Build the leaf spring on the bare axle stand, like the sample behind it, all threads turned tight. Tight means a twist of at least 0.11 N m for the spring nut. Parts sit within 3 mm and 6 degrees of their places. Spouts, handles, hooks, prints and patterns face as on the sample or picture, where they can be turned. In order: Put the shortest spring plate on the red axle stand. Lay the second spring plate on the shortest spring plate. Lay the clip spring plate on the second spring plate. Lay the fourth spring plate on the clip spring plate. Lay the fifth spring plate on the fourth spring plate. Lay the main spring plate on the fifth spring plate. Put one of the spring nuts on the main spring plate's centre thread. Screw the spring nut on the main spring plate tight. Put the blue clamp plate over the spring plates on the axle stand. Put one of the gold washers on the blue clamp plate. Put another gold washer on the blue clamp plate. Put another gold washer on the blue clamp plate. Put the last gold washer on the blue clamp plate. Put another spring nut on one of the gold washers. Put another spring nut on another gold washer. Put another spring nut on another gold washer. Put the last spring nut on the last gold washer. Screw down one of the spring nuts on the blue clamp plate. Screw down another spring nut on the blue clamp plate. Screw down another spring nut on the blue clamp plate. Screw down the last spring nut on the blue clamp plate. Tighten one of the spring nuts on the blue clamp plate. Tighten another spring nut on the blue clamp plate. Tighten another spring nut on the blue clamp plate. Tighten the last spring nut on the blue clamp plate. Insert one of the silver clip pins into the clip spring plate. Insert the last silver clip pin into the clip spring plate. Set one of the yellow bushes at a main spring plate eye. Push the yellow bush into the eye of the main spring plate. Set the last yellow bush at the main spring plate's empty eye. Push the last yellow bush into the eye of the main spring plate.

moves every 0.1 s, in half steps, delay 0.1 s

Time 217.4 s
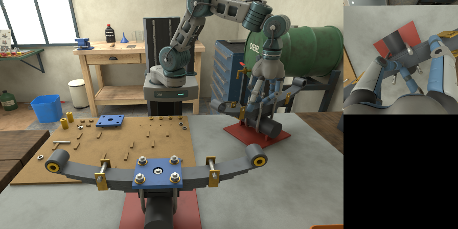C528 R585582437500600500572500431000t500490653i598500655m500509653r400500655e530499480

Rm500465469r499500499
Rt500516489i506500497m500473479r493500496
Rt500502499i515500492m500493496r483500489
Rt500491504i520500487m500509504r482500488
R503498501t500489505i517500488m500512505r486500490
R503484501t500488505i514500489m500514505r488500491
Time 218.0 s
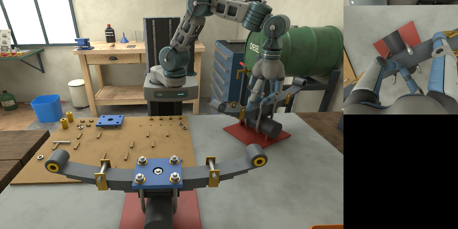C528 R585582437500600500572500431000t500489653i610500649m500509653r387500647e530499480

R500468500t500490504i507500495m500507503
R499460498t500498501i506500495m500502501
R500464500t500501499i503500497
R500480500t500503499i502500498
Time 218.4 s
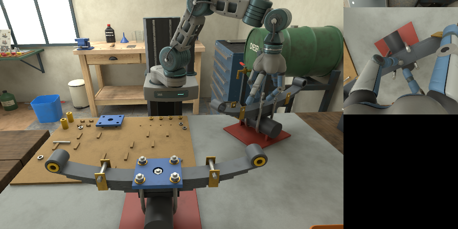C528 R586576437500600500572500431024t500477659i623500639m500520658r376500639e529498481

R500492500
hold
R500500500
hold
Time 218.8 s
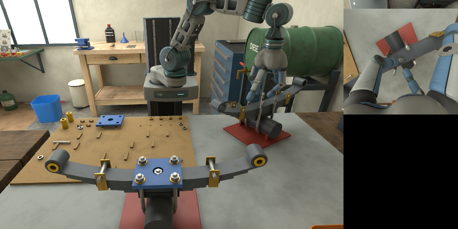C528 R586574437500600500572500431021t500480658i624500638m500520658r376500638e529498481

hold
R500502500500488500500
R500504500500472500500
R500504500500442500500
R500504500500416500500
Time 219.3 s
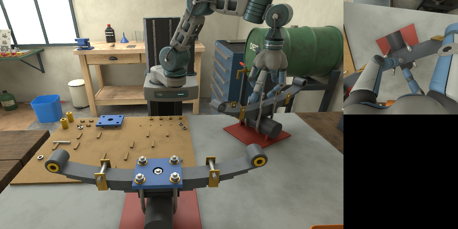C528 R586574437500600500582500443021t500480658i624500638m500520658r376500638e529498481

R497504499500406500500
R498506501500402500500
R500506500500402500500
R500504500500402500500
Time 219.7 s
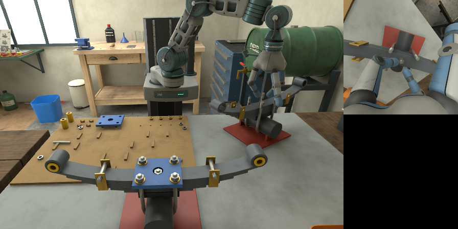C528 R586576437500600500600500510021t500480658i624500638m500520658r376500638e528499479

R500504500500402500500
R498504501500402500500
R500504500500402500500
R500504500499410498500
